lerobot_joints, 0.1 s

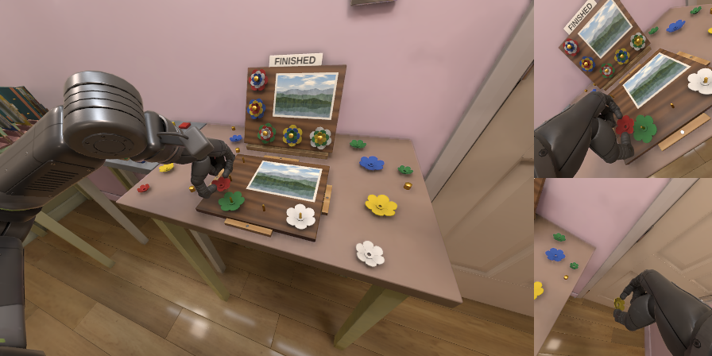R joints 138 54 -77 108 -96 105 -118, 510 -255 1025, 0 0 -100, 98 -21 0, 10, tips 15 30 124, 15 66 125, 7 44 70, -10 41 63, -21 40 57. L joints 109 67 -61 130 80 -93 54, 465 245 902, 0 0 -100, -99 10 0, 16, tips 16 -24 107, 17 -66 108, 6 -43 72, -9 -40 65, -21 -39 59. Torso joints 103. Base. Head 20 26. Camera 234 32 1171, 68 31 -67, 33 -94 -10
{"right_j1.pos": 137.6, "right_j2.pos": 53.6, "right_j3.pos": -76.8, "right_j4.pos": 107.7, "right_j5.pos": -95.7, "right_j6.pos": 104.9, "right_j7.pos": -117.6, "right_grip.pos": 11, "right_thumb_x.pos": 15.1, "right_thumb_y.pos": 29.7, "right_thumb_z.pos": 124.1, "right_index_x.pos": 14.9, "right_index_y.pos": 66.1, "right_index_z.pos": 124.5, "right_middle_x.pos": 6.6, "right_middle_y.pos": 44.0, "right_middle_z.pos": 70.0, "right_ring_x.pos": -9.7, "right_ring_y.pos": 40.8, "right_ring_z.pos": 62.9, "right_little_x.pos": -21.3, "right_little_y.pos": 40.0, "right_little_z.pos": 56.7, "left_j1.pos": 109.3, "left_j2.pos": 67.2, "left_j3.pos": -60.5, "left_j4.pos": 130.2, "left_j5.pos": 79.5, "left_j6.pos": -92.6, "left_j7.pos": 54.2, "left_grip.pos": 16, "left_thumb_x.pos": 16.5, "left_thumb_y.pos": -24.0, "left_thumb_z.pos": 106.6, "left_index_x.pos": 17.3, "left_index_y.pos": -66.1, "left_index_z.pos": 107.7, "left_middle_x.pos": 6.1, "left_middle_y.pos": -43.3, "left_middle_z.pos": 72.4, "left_ring_x.pos": -9.5, "left_ring_y.pos": -40.3, "left_ring_z.pos": 64.6, "left_little_x.pos": -21.5, "left_little_y.pos": -39.3, "left_little_z.pos": 58.5, "t1.pos": 103.2, "forward.pos": 0.0, "left.pos": 0.0, "turn_left.pos": 0.0, "pan.pos": 20.1, "tilt.pos": 25.7}

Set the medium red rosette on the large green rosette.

{"right_j1.pos": 137.6, "right_j2.pos": 53.7, "right_j3.pos": -76.8, "right_j4.pos": 107.7, "right_j5.pos": -95.7, "right_j6.pos": 104.9, "right_j7.pos": -117.6, "right_grip.pos": 9, "right_thumb_x.pos": 14.9, "right_thumb_y.pos": 31.3, "right_thumb_z.pos": 123.5, "right_index_x.pos": 14.8, "right_index_y.pos": 65.1, "right_index_z.pos": 124.3, "right_middle_x.pos": 6.5, "right_middle_y.pos": 44.1, "right_middle_z.pos": 70.0, "right_ring_x.pos": -9.8, "right_ring_y.pos": 41.0, "right_ring_z.pos": 62.8, "right_little_x.pos": -21.0, "right_little_y.pos": 40.0, "right_little_z.pos": 56.6, "left_j1.pos": 109.6, "left_j2.pos": 66.3, "left_j3.pos": -60.2, "left_j4.pos": 131.6, "left_j5.pos": 80.3, "left_j6.pos": -93.2, "left_j7.pos": 55.5, "left_grip.pos": 16, "left_thumb_x.pos": 16.3, "left_thumb_y.pos": -23.3, "left_thumb_z.pos": 106.4, "left_index_x.pos": 17.2, "left_index_y.pos": -66.0, "left_index_z.pos": 107.4, "left_middle_x.pos": 6.1, "left_middle_y.pos": -43.5, "left_middle_z.pos": 72.0, "left_ring_x.pos": -9.5, "left_ring_y.pos": -40.0, "left_ring_z.pos": 63.9, "left_little_x.pos": -21.4, "left_little_y.pos": -39.3, "left_little_z.pos": 58.8, "t1.pos": 103.2, "forward.pos": 0.1, "left.pos": -0.1, "turn_left.pos": 0.0, "pan.pos": 19.9, "tilt.pos": 25.7}
